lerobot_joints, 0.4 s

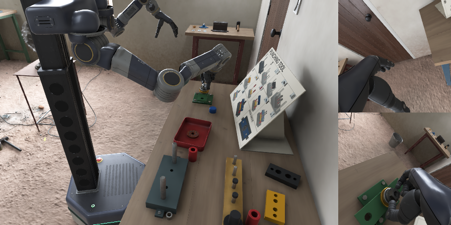R joints 20 70 -68 57 93 -77 -60, 567 -38 891, -1 0 -100, 0 100 0, 17, tips 17 25 107, 17 69 107, 6 44 74, -10 41 66, -22 40 59. L joints 78 73 -54 116 70 -96 24, 425 337 1052, 0 0 -100, -100 0 0, 96, tips 15 12 123, 21 -106 124, 4 -106 125, -13 -107 122, -28 -104 102. Torso joints 550. Base. Camera 227 -1031 1425, 13 82 -55, 99 -15 0
{"right_j1.pos": 19.8, "right_j2.pos": 69.5, "right_j3.pos": -68.0, "right_j4.pos": 56.9, "right_j5.pos": 92.6, "right_j6.pos": -76.8, "right_j7.pos": -60.2, "right_grip.pos": 17, "right_thumb_x.pos": 17.0, "right_thumb_y.pos": 24.7, "right_thumb_z.pos": 106.9, "right_index_x.pos": 17.4, "right_index_y.pos": 68.9, "right_index_z.pos": 107.3, "right_middle_x.pos": 6.5, "right_middle_y.pos": 43.7, "right_middle_z.pos": 74.0, "right_ring_x.pos": -10.0, "right_ring_y.pos": 40.5, "right_ring_z.pos": 65.9, "right_little_x.pos": -21.7, "right_little_y.pos": 39.5, "right_little_z.pos": 59.4, "left_j1.pos": 78.0, "left_j2.pos": 72.5, "left_j3.pos": -54.0, "left_j4.pos": 116.0, "left_j5.pos": 69.7, "left_j6.pos": -96.4, "left_j7.pos": 24.1, "left_grip.pos": 100, "left_thumb_x.pos": 15.1, "left_thumb_y.pos": 12.0, "left_thumb_z.pos": 123.1, "left_index_x.pos": 21.1, "left_index_y.pos": -105.7, "left_index_z.pos": 124.2, "left_middle_x.pos": 4.0, "left_middle_y.pos": -106.2, "left_middle_z.pos": 125.3, "left_ring_x.pos": -12.5, "left_ring_y.pos": -106.9, "left_ring_z.pos": 121.5, "left_little_x.pos": -28.1, "left_little_y.pos": -104.4, "left_little_z.pos": 102.2, "t1.pos": 550.4, "forward.pos": 0.0, "left.pos": 0.0, "turn_left.pos": 0.0}

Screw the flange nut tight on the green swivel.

{"right_j1.pos": 5.7, "right_j2.pos": 76.4, "right_j3.pos": -66.7, "right_j4.pos": 31.3, "right_j5.pos": 99.7, "right_j6.pos": -95.2, "right_j7.pos": -97.1, "right_grip.pos": 10, "right_thumb_x.pos": 17.0, "right_thumb_y.pos": 29.7, "right_thumb_z.pos": 105.9, "right_index_x.pos": 17.4, "right_index_y.pos": 65.4, "right_index_z.pos": 107.3, "right_middle_x.pos": 6.5, "right_middle_y.pos": 43.6, "right_middle_z.pos": 73.3, "right_ring_x.pos": -10.0, "right_ring_y.pos": 40.6, "right_ring_z.pos": 65.8, "right_little_x.pos": -21.6, "right_little_y.pos": 39.6, "right_little_z.pos": 59.3, "left_j1.pos": 77.9, "left_j2.pos": 72.7, "left_j3.pos": -53.8, "left_j4.pos": 116.1, "left_j5.pos": 70.0, "left_j6.pos": -96.6, "left_j7.pos": 24.3, "left_grip.pos": 100, "left_thumb_x.pos": 15.1, "left_thumb_y.pos": 12.0, "left_thumb_z.pos": 123.1, "left_index_x.pos": 21.1, "left_index_y.pos": -105.7, "left_index_z.pos": 124.2, "left_middle_x.pos": 4.0, "left_middle_y.pos": -106.2, "left_middle_z.pos": 125.3, "left_ring_x.pos": -12.5, "left_ring_y.pos": -106.9, "left_ring_z.pos": 121.5, "left_little_x.pos": -28.1, "left_little_y.pos": -104.4, "left_little_z.pos": 102.2, "t1.pos": 549.4, "forward.pos": 0.1, "left.pos": 0.1, "turn_left.pos": 0.0}
